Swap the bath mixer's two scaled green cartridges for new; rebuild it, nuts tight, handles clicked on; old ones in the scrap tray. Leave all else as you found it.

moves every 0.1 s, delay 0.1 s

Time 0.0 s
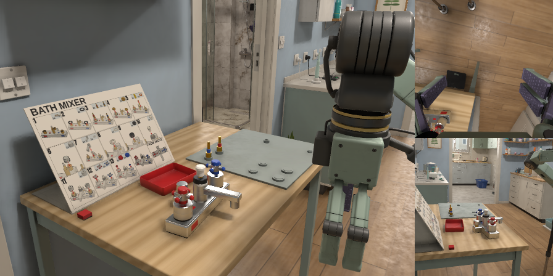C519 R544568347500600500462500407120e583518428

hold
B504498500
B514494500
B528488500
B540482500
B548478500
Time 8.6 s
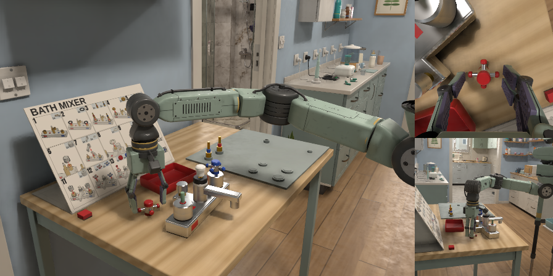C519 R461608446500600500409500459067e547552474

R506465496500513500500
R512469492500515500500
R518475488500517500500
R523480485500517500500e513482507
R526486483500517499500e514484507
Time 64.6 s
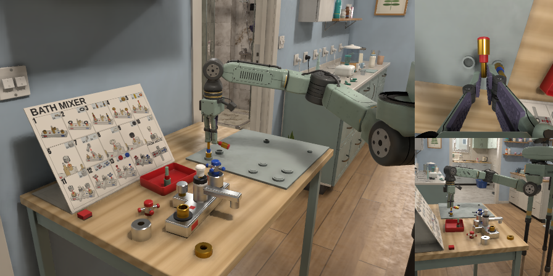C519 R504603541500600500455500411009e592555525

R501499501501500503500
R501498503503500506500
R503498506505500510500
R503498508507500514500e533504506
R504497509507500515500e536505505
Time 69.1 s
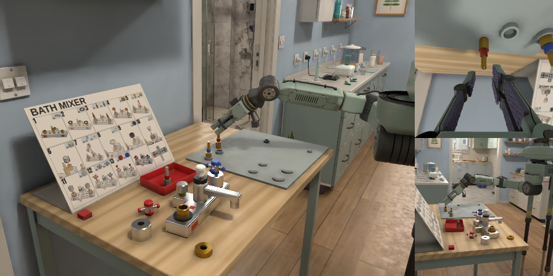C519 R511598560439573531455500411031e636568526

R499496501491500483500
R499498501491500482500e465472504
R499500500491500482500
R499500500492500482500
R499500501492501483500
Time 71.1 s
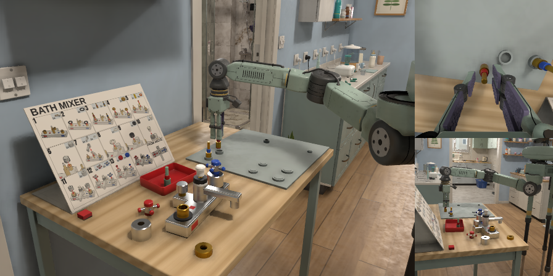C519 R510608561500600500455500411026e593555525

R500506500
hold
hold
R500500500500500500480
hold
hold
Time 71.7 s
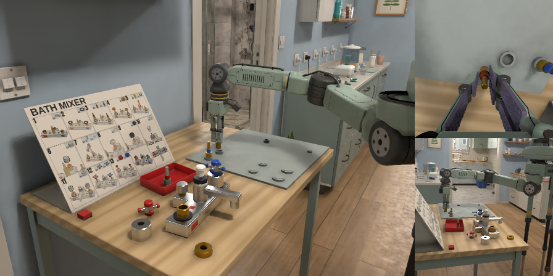C519 R510609561500600500455500411016e593556526

hold
hold
hold
hold
hold
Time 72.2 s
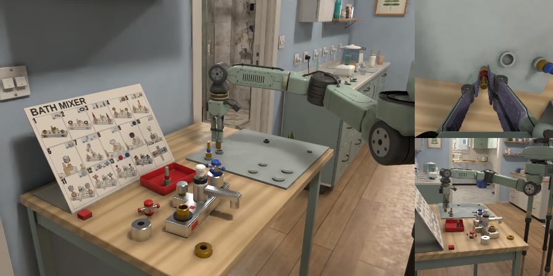C519 R510609561500600500455500411013e593556526

R500486500
R499472498
R496461492e495477494
R492458484
R487460474
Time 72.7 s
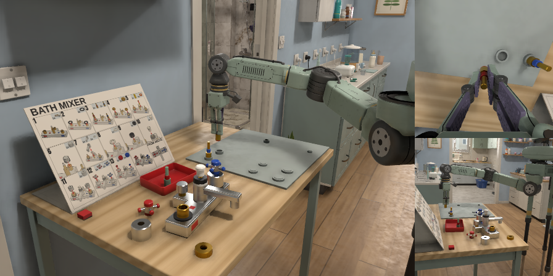C519 R509596558500600500455500411012e591547524

R483470465
R480479458e489487493
R481487454e489490494
R481492452e490493494
R482496451e489496495
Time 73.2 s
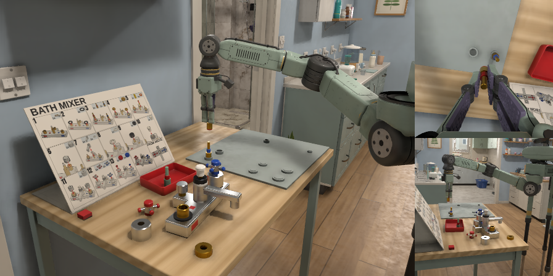C519 R498583534500600501455501411012e585541520

R483499451e488498495
R484500451e487497494
R486500450e486496493
R487500450e485496492
R489500450e485498492
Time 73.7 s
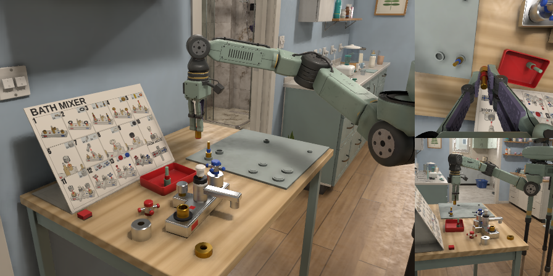C519 R490583509500600501455501411012e578539516

R490500450e484497491
R490499449e483495489
R492499448e482495488
R494500448e483496488
R495500449e482496487
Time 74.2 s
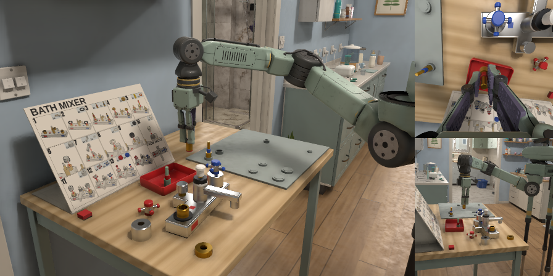C519 R485583481500600501455501411012e568537510

R496500449e481496485
R497500447e481496484
R499500448e481496483
R500500449e481496482
R501503449e481497481
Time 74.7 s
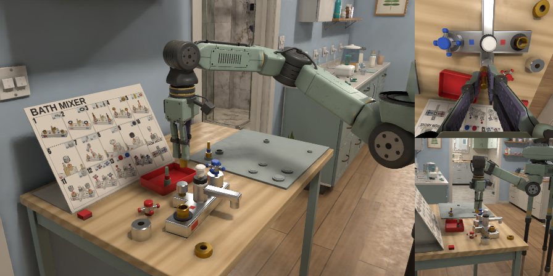C519 R484583450500600501455501411012e557534501

R502509452e482499482
R503517459
R503523469
R502522484
R501517494
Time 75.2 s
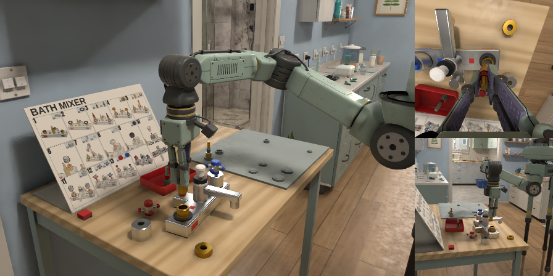C519 R485592431500600501455501411012e549537494

R500508499
R500502500
hold
hold
R500505501
R500510502
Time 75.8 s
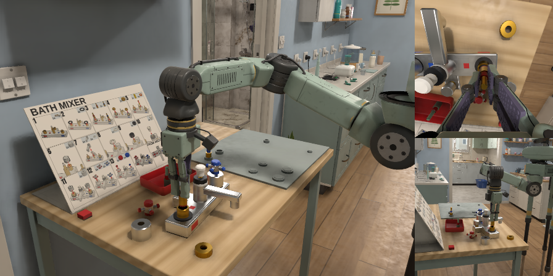C519 R485596430500600500455500411012e548538494

R500513501e500503502
R500514500e500502501
R500513500
R500511500
R500506500
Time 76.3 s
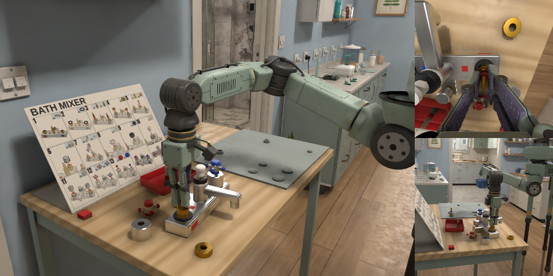C519 R485602430500600500455500411012e548541495

hold
hold
R500500500
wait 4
R500501500500500500514
R500501500500500500512
hold
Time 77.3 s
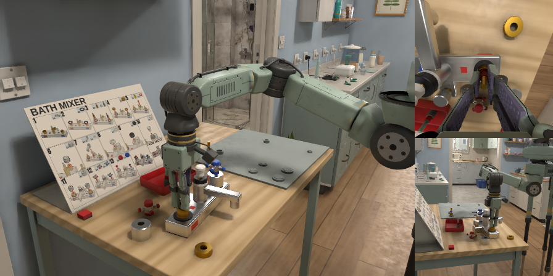C519 R485603430500600500455500411015e548541495

hold
hold
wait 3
R500500500500500500475
hold
hold
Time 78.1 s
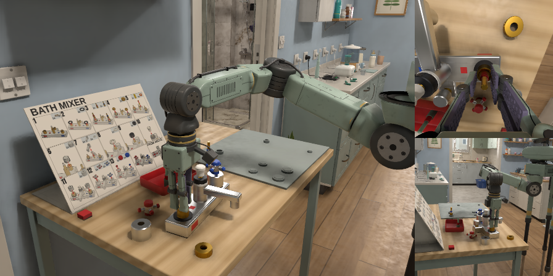C519 R485603430500600500455500411021e548541495

hold
hold
hold
hold
hold
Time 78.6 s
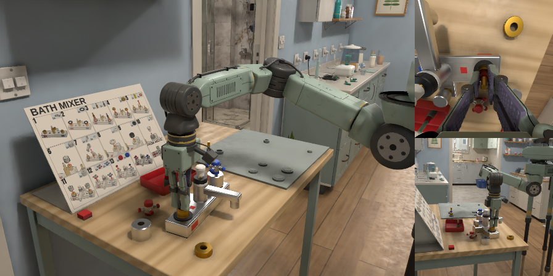C519 R485603430500600500455500411013e548541495

hold
R499499500
hold
hold
R500500500
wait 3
R501500500
hold
R500500500
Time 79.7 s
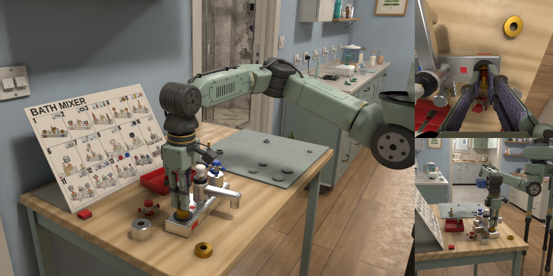C519 R485603430500600500455500411013e548541495

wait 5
R500500499
hold
hold
hold
hold
R500500501
hold
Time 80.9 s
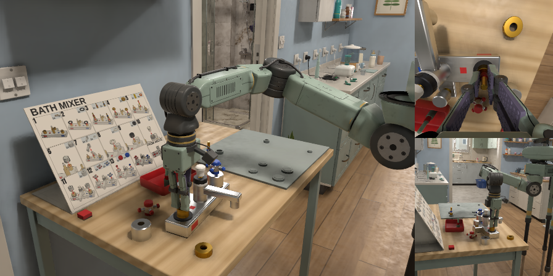C519 R485603430500600500455500411013e548541495

hold
hold
R500500500500500500515
R500500500500500500512
hold
hold
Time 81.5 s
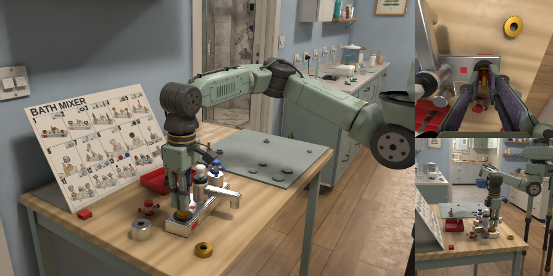C519 R485603430500600500455500411024e548541495

hold
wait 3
R500487500
R500472500
R501460501e505481496
R502454504500500500540e508477496
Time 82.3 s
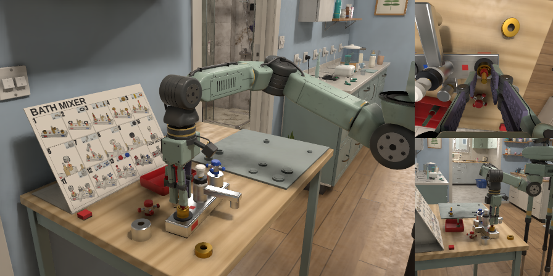C519 R485595430500600500455500411025e549537494

R506461512500500500540
R511472521500500500540
R516487534500500500540
R521497543500500499539e532499528
R523500547e536501529
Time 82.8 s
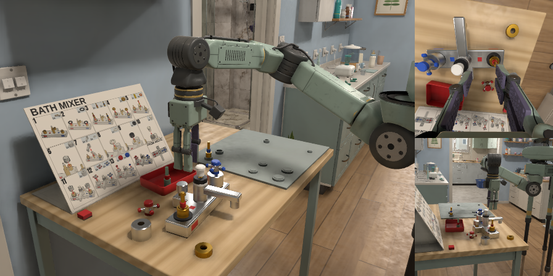C519 R492580445499600500455500411055e561531503

R523500546e536503527
R522501545e535505524
R520502540e532506520
R516509531e525509516
R510517520e516510512
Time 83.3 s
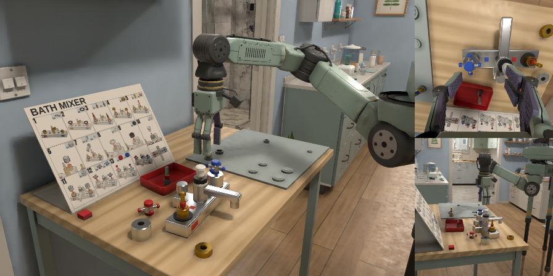C519 R504581467499600500455499411076e579535515

R505520511e508508507
R502517504
R500510501
hold
hold
